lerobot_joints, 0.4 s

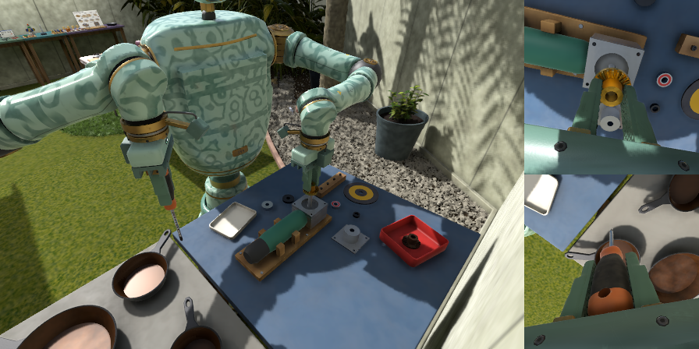R joints 91 65 -69 120 146 -135 -136, 399 -308 271, -1 -3 -100, 88 -47 1, 30. L joints 84 20 -86 100 115 -112 122, 436 41 139, 0 0 -100, -10 99 0, 21. Torso joints 347. Base. Camera 830 -385 585, -67 46 -58, 60 80 -5
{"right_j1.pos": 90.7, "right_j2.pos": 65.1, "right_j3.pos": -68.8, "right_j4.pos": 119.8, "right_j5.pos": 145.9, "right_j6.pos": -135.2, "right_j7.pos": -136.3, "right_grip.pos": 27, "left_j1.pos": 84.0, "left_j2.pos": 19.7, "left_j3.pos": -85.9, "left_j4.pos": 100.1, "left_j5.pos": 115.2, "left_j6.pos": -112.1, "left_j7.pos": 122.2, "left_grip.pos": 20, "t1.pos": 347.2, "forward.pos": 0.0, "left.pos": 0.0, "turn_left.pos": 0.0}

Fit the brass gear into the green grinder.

{"right_j1.pos": 90.8, "right_j2.pos": 65.1, "right_j3.pos": -68.9, "right_j4.pos": 119.8, "right_j5.pos": 146.0, "right_j6.pos": -135.3, "right_j7.pos": -136.2, "right_grip.pos": 0, "left_j1.pos": 82.4, "left_j2.pos": 19.7, "left_j3.pos": -85.1, "left_j4.pos": 99.8, "left_j5.pos": 114.0, "left_j6.pos": -112.7, "left_j7.pos": 122.1, "left_grip.pos": 0, "t1.pos": 346.7, "forward.pos": 0.0, "left.pos": 0.0, "turn_left.pos": 0.0}
